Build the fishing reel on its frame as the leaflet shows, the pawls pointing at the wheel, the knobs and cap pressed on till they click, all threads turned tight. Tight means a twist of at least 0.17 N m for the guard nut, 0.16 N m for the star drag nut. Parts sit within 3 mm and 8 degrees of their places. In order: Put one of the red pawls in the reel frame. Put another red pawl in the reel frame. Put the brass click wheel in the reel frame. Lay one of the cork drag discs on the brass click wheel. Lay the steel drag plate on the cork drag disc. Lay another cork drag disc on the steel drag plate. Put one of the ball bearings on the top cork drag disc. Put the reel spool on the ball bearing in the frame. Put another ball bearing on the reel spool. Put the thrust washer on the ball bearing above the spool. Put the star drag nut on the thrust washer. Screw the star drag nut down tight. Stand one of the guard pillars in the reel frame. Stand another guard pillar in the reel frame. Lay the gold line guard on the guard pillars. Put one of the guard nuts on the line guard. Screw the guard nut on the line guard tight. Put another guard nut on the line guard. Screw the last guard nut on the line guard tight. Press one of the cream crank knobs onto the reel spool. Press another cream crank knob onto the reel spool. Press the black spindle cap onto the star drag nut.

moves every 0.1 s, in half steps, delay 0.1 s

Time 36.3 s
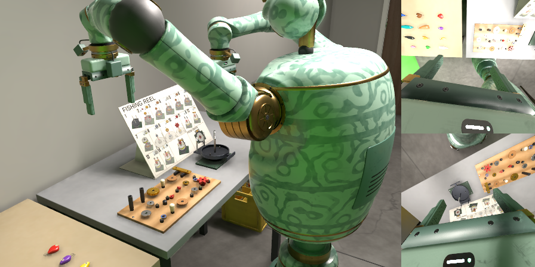C522 R513586547501600500430500429110e577527580 L438567466501600500570500571110e470510401

hold
B500501504
B499502514
L501500498 B498505527
B497507540
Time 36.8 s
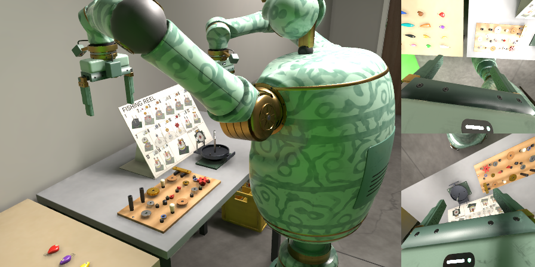C522 R510586545501600500432500427110e575527580 L438567462501600499568500573110e471510399

R500498496 B496510552
B496511563
B495512570
B495513574
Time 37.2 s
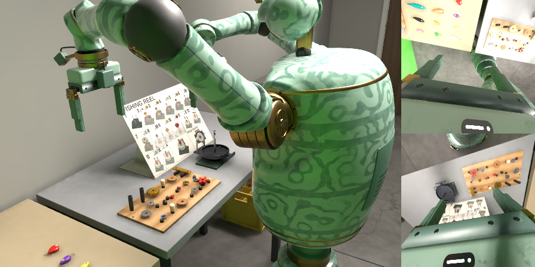C522 R496586529501600500444500417110e556527575 L438567436501600500556500583110e480510381

B494514576
L501498498 B494513576
B495513573
B496512567
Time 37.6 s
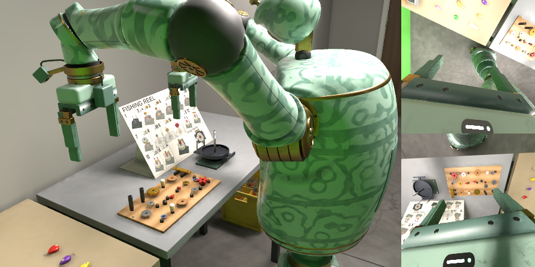C522 R482586505501600500464501407110e530527563 L446567401501600500536500593110e498510357

B496510558
B496508548
B497507536
B499504522
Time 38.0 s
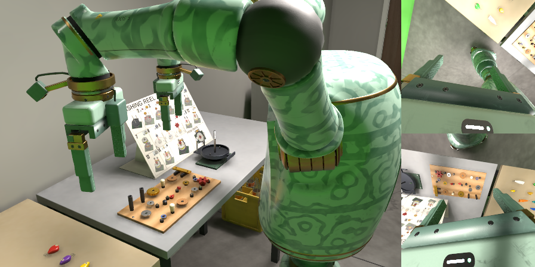C522 R475586485501600500480501402110e512527550 L456567377501600500520500598110e516510341

B500502509
hold
hold
hold
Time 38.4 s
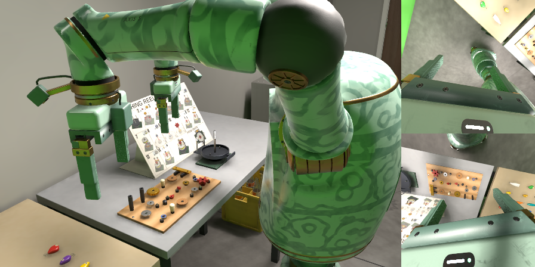C522 R474586482501600500482500402110e507527546 L458567373501600500518500598110e521510338

hold
hold
hold
hold
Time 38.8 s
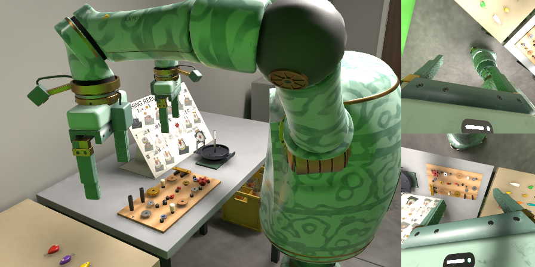C522 R474586482501600500482500402110e508527546 L458567373501600500518500598110e521510338

hold
R501494503500504500500
R500492507499512502460
R501510514496522502460
R501532522496532502460
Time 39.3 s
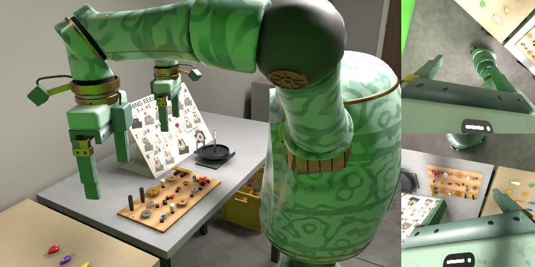C522 R474585483500600500479500402092e508527547 L458567373501600500518500598110e521510338

R501546524496538502460
R501548524494538501470
R501546524494538501500
R501546524494538501500
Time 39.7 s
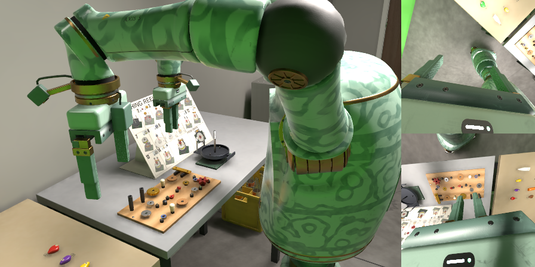C522 R474594487498600497455497411022e509533553 L458567373501600500518500598110e521510338

R500546526494538501500
R500546526496538500500
R500546523496538500500
R500546523494538501500
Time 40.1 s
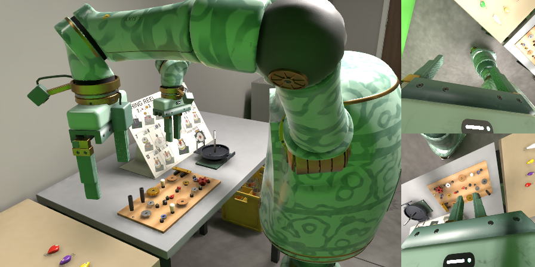C522 R474603493497600494432493427022e511540559 L458567373501600500518500598110e521510338

R501546524493536500500
R500546526494536499500
R500546526494538499500
R500546523494538499500
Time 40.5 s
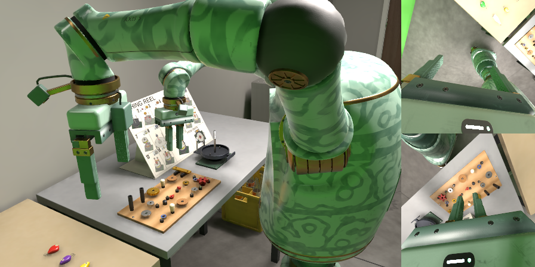C522 R474614498495599491415491449022e514548565 L458567373501600500518500598110e521510338

R501546524494538499500
R501546524493538500500
R501546524493536500500
R500546526494536499500
